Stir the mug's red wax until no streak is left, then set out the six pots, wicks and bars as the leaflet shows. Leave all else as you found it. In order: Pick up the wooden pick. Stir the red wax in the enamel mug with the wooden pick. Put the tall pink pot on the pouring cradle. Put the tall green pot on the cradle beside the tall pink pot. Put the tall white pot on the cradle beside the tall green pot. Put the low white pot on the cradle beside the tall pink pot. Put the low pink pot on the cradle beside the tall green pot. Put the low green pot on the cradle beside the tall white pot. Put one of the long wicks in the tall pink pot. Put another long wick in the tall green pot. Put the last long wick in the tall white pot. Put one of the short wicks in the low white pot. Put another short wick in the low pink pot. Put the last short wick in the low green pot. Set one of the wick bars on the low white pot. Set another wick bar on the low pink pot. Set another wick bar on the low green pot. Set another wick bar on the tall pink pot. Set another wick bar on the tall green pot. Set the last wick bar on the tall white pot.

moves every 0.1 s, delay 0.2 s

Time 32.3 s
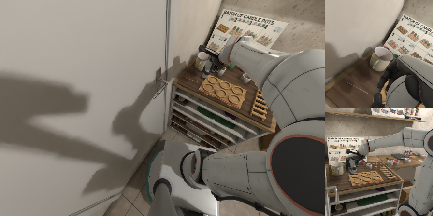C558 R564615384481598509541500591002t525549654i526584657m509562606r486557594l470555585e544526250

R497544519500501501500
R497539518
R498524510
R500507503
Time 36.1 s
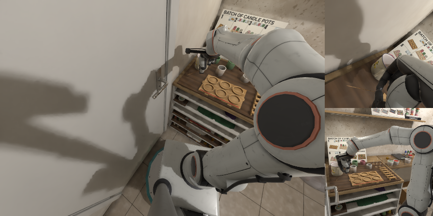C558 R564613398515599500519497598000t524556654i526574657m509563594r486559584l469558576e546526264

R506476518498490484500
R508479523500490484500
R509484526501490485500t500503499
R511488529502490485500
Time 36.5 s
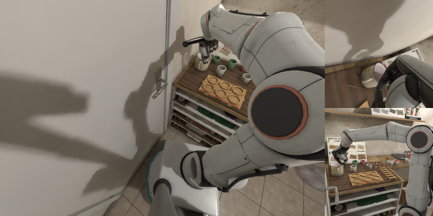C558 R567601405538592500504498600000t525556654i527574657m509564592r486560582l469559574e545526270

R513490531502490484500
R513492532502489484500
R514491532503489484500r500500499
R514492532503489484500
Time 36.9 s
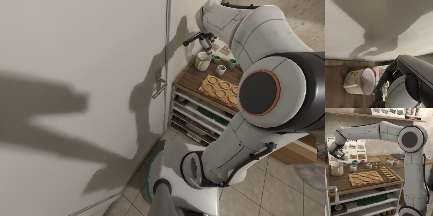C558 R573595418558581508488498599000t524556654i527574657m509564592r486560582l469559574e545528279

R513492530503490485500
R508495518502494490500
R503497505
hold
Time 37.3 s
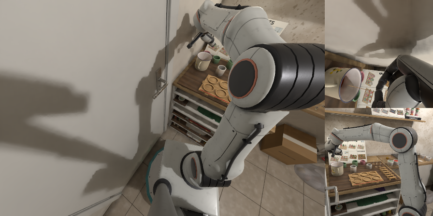C558 R580592432572566519474501597000t524556654i527574657m509564592r486560581l469559574e545531287

R501499498501499500500i500498499m500499501r500500501l500500501
R501500499501499500500t500502499m500499502r500500502l501499502
Rm500499503r500499503l501499503
Rm500500503
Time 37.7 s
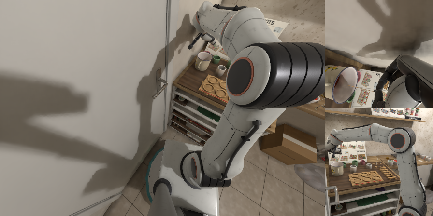C558 R580591433573565521473500596000t524556654i527574657m509563592r486560582l469559574e545531286

Rr500499502
Rm500500502
R500499498l500499501
R500498497
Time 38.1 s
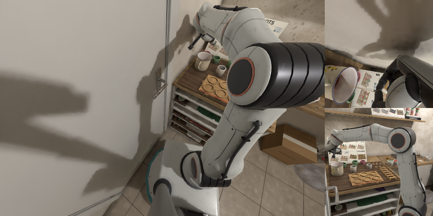C558 R580591433573565521473500596000t524556654i527574657m509563596r486559585l470558577e545531286

hold
hold
hold
R499516498500501502500
R496531497499501504500
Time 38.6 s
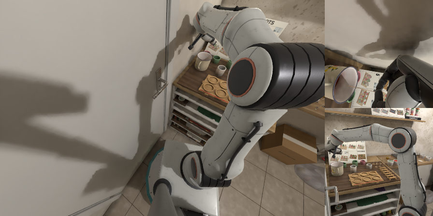C558 R580591433573565521473500596000t524556654i527574657m510562596r486559586l469557578e545530286

R494532496498501507500
R492519496497500511500
R491510495496500515500
R491507496496500517500t500503499m500500499r500500499l501501499
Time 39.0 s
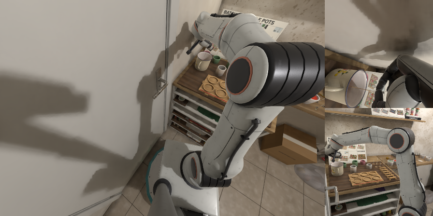C558 R577602432568571519474500597000t524556654i527575657m510562596r486559586l469557578e546531288

R491507496496500518500i500497499m500500498r500501498
R490508496495500518500i501497498m500501497l501501498
R491507496495501517500t501504498r499501497l500501498
R493508497496501516500i501496498m500501498
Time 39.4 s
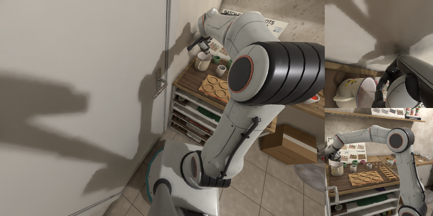C558 R572607430549586514474499597000t524556654i526575657m510562595r486559584l470558577e548532289

R503510501498500511500
R512512503m500500498l501500499
R517510495r500501499
R517505486
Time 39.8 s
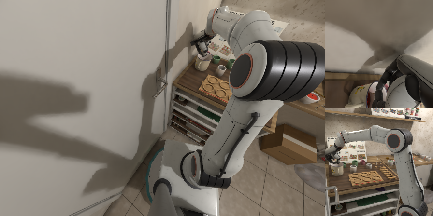C558 R570612430533594509474500597000t524556654i527574657m510564593r485560582l469558575e550533293

R520500486t500503499i500497498
R522500493i500498499m499499502r500500501l500500501
R522500503t500502499m499499503r500499502l500499502
R519500511m500499504r500499503l501499503
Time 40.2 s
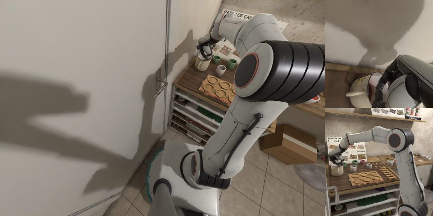C558 R578614426533594510474499597000t524556654i527574657m510563591r486560582l470558574e552532290

R513499518m500500503
R505499521
R496499521
R487499518t501503499i501497498
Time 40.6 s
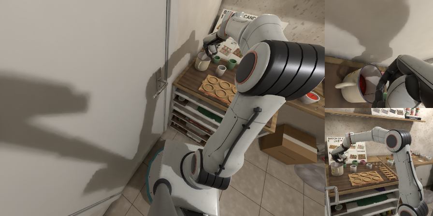C558 R585615432532594509474500597000t524556654i527575657m509562595r486559585l470557577e555536298

R481498512m500500499r500500499l500500499
R477498504t500502499i500498499
R478498494t500502499m500500501r500499500l501500500
R480499486r500500501l501500501
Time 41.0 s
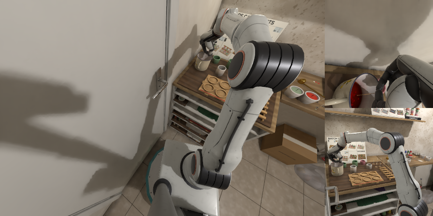C558 R579615439533594509474500597000t524556654i527575657m509562595r486559585l469557577e553538302

R488499480
R495499477
R505499477
R513499479t501503499i501497498m500500499r500500499
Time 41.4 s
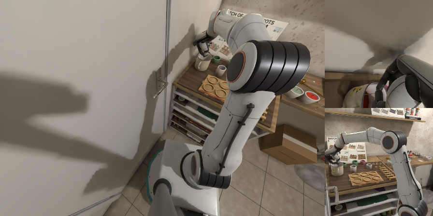C558 R572615433533594510474499597000t524556654i526575657m509562596r486559585l470557577e551534294

R520499486l500500499
R523500494r500500498
R523500504m500501499
R520499511t500502499i500498499m500501500r499500500
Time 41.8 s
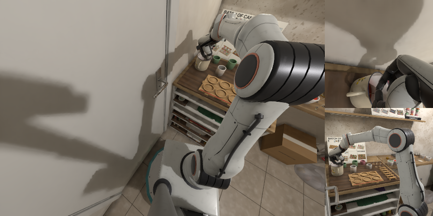C558 R578615426533594510474499597000t524556654i527575657m509562595r486559585l469557577e552532290

R513499518m500500501r500500501l501500501
R505499522
R495499521i500497499
R487498518t501503499
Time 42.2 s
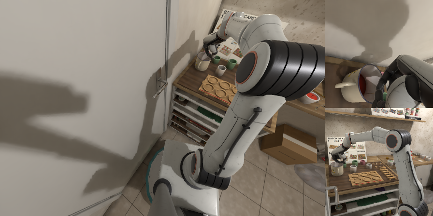C558 R585615432532594509474500597000t524556654i527575657m509562595r486559585l469557577e555536298

R481498511i501496498m500500499r500500499l500501499
R477499504t501502499i501497498
R478499495
R481498487m500500501r500500501l501499501
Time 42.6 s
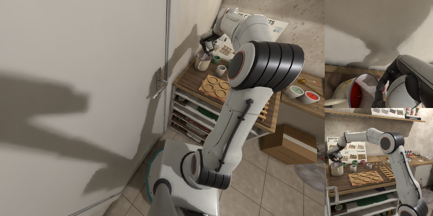C558 R579615439533594509474500597000t524556655i527575657m509562595r486559585l469558577e553538301

R488499479
R495499476
R505499477t500503499
R513499480r499500499
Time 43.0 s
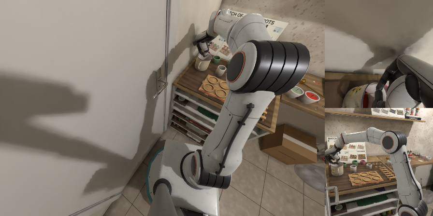C558 R572615433533594510474499597000t525556654i527574657m509562596r486559585l470557577e551534294

R520499486i500496498m500501499l500501499
R523500494t500502499i500497499
R523499504
R520499511m500500501r500500501l501500501
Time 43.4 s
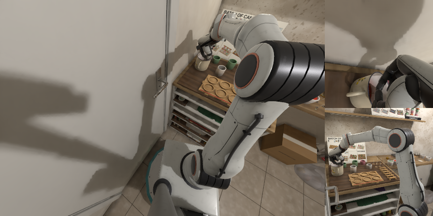C558 R578615426533594510474499597000t524556655i527575657m509563595r486559585l469557577e552532290

R513500518
R505499521l501499501
R496499521t501503499
R488498518i501497498r500500499l500500499
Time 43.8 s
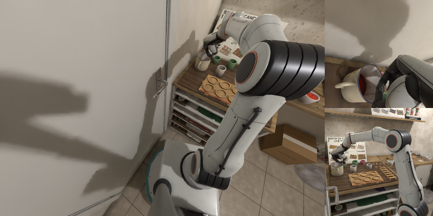C558 R585615432532594509474500597000t524556655i526574657m509563595r486559585l470558577e555536298

R481498512m500500499
R477499504
R477499494m499500500l501500500
R481499486m500500501
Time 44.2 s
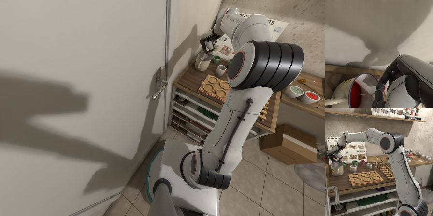C558 R579615439532594509474500597000t525556655i527574657m509563595r486559585l469557577e553538302

R488498480r500500501l501500501
R494499478
R499499485
Rr500500499l501500499
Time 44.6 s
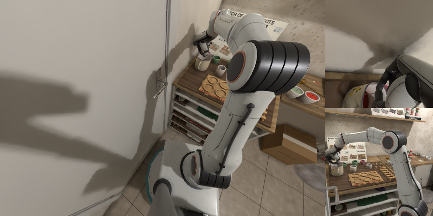C558 R572615433533594510474499597000t525556655i527574657m509563596r486559585l469557577e551534294

Rt500504498i500496498m500500499
R500499499t500502499i500497499
hold
Rm500500501r500500501l500500501
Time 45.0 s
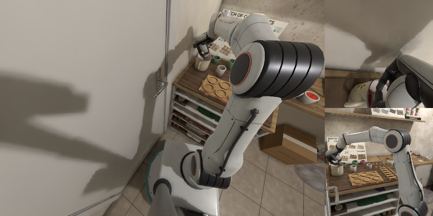C558 R572615431533594510474499597000t524556655i527574657m509563595r486559585l470557577e550534293

hold
R500499499
hold
hold
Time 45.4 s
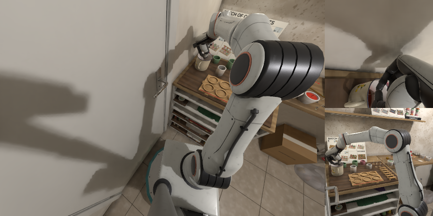C558 R572615431533594509474499597000t524556655i526574657m510563596r486559586l469557578e550534293

R506499491
R514499484
R520498486
R523499494m499500501
R523500503
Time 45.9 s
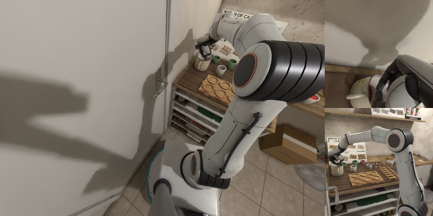C558 R577614427533594510474499597000t524556655i526574657m510563596r486559586l469557578e551532290

R519499511
R512499518
R505499521
R496499520t501503499
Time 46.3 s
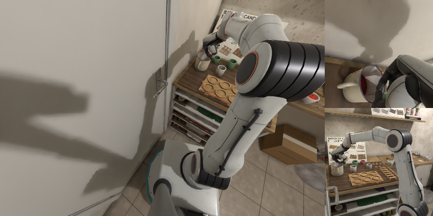C558 R584615431532594509474499597000t524556655i527574657m509562596r486559586l469557578e554535295

R488499518i501497498m500500499r500500499l501500499
R481498512t501504498m500500498r500501498
R477499504t500503499
R478498494m501500500r499500500
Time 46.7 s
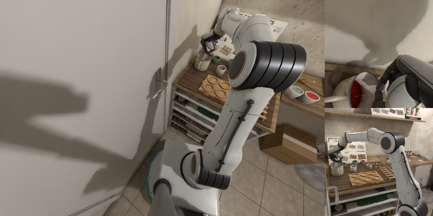C558 R580615439532594509474500597000t525556655i527574657m509562596r486559585l470557577e554539302

R481499486m500500501l500500501
R488499480
R496497478500500501500m500500501r500500501
R509489488499500504500i500497498
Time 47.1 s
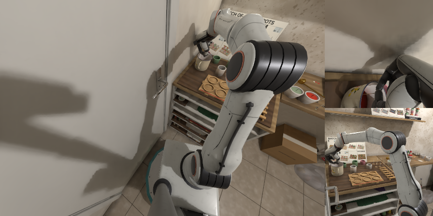C558 R572615434533594510474499597000t524556655i527574657m509562595r485559585l469557577e551535296

R520481500497500508500r500500499l501500499
R525478506497500510500t500504498i500496498m500500499
R524478506497500509500t501504498m500501497r500501498l501501498
R514486503r500501498l500501498
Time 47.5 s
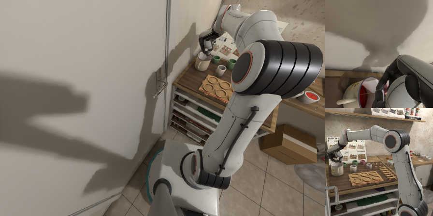C558 R578608433524597507474499597000t524556655i526574657m509562596r486559585l469557577e554536296

R505494500500500502500m500501497r500501498
R500499499r500501498
Rt501503498i501497498r500500499
Rt501503499m500499502r500499501l501500501
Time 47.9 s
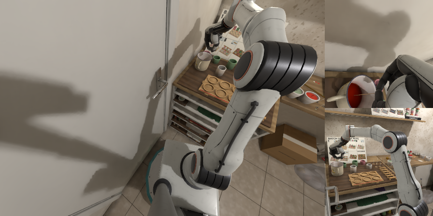C558 R581605434519598506474499596000t524556655i526574657m510564592r486560582l469558575e556537299

Rm500499503r500499502l501499502
Rm500499503r500499503
R500500499m500500502
Rl501500501
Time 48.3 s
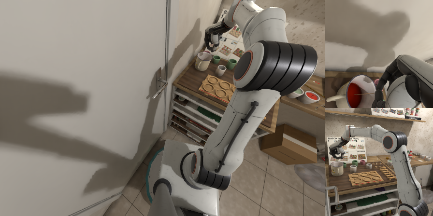C558 R581605434519598506474499597000t524556655i527574657m510562595r486559584l469557577e556537299

Rm500500501
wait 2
R495476498500500497500
R490455496501500495500
R485452491502503497500
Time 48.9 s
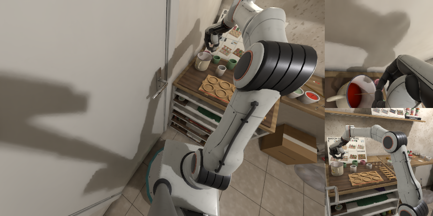C558 R581605433520598506474499597000t524556655i527574657m510562596r486559585l470557577e556537298

R485468487501507500500
R486484484501511504500
R488496481501514508500
R488502479501516510500r500500499
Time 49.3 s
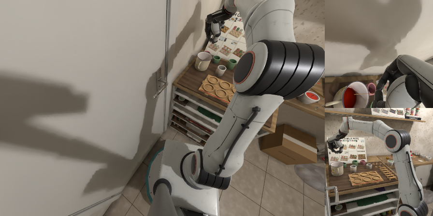C558 R575588430523597507481498598000t524556655i527574657m510562596r486559585l470557577e552533291

R487503478501516510500t500504498i500496498m500500499l500500499
R486503477501516509500m500501497r500501498l500501498
R486503476501517509500t501504498r500501497
R487502478501516509500m500501497l500501498
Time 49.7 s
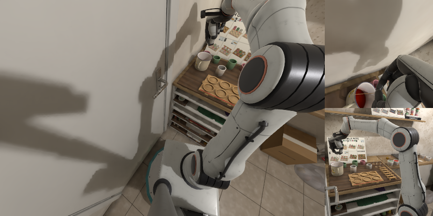C558 R569589421509599505505495600000t524556655i526574657m510562595r486559585l470557577e549529281

R487503478501516509500
R489504480501516509500t501504498r499501499
R490505481500516510500l501500499
R490508482500515509500
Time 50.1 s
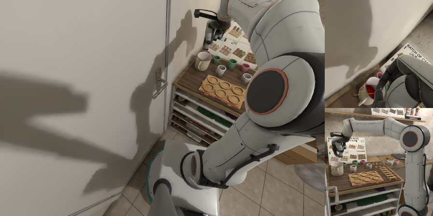C558 R563591412497600507531494595000t524556655i526574657m510564592r486560582l469558575e547526270

R489514481500514508500
R487527479500508505500
R486541478
R488550481
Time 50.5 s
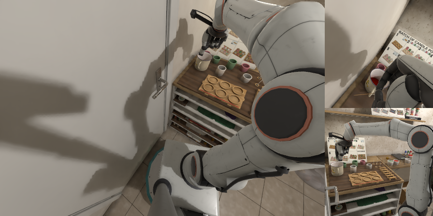C558 R557596404486598510551499586000t524556655i526574657m510564592r485560582l469558574e546525263

R491549486t501503499i501497498m499499501r500499501l501500501
R495538492m499499503r500499502l501499502
R500525496r500499503l501499503
R508516496
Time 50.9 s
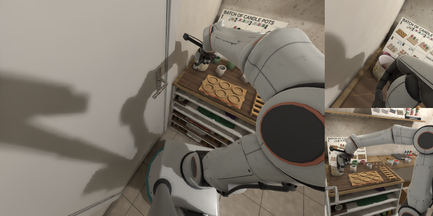C558 R552617397485598510551499586000t524556655i527574657m509563592r485560582l469558574e545525261

R515515493m500500501
R516516491m500500501
R515518492m500500502
R512520494
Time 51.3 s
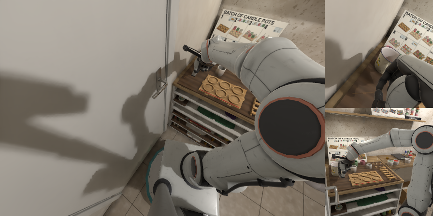C558 R556625395485598510551499586000t524557655i527575657m509562595r486559585l470557577e546525262

R511522494t500503498m500500501
R508521496i500496498m500500499r500500499
R505521496t500504498m500500498r500500498l500501499
R503516497t501504498m500501497r500501498l500501498
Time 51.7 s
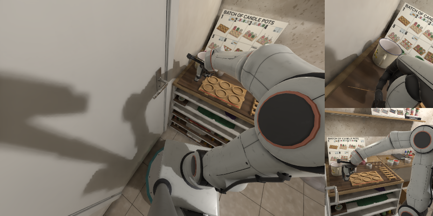C558 R561634393485598510551500586000t524557655i527575657m509562596r486559585l470557577e546526265

R502509498m500501497r500501498
R501502500
Rt501503499i501497499m500499500
Rm500499502r500499501l501499501
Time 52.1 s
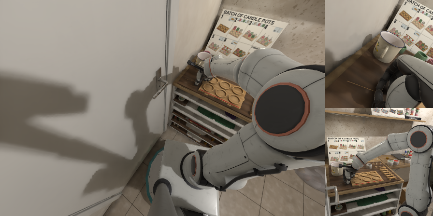C558 R562640392485598510551499586000t524556655i526574657m509563593r486560583l469558575e547526267

Rm500499503r500499502l501499502
Rt500502499i500500499m500500503r500499503
Rt500500499i499501499m500498505r500500504l500500504
Rt500497500i499504500m500498505r500501505l500500504
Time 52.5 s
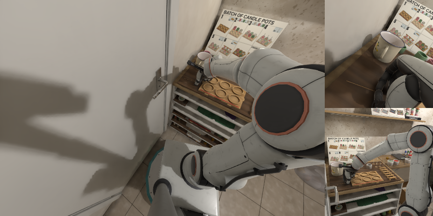C558 R563640392485598510552499586000t524556655i527574657m509562595r486559585l470557577e547526267

Rt500491501i499509500m500498505l500500504
Rt500492500i499509500m500500503r500500503
Ri499507500m500500503r500499502l500500502
Rt500496500m500501503r500499502
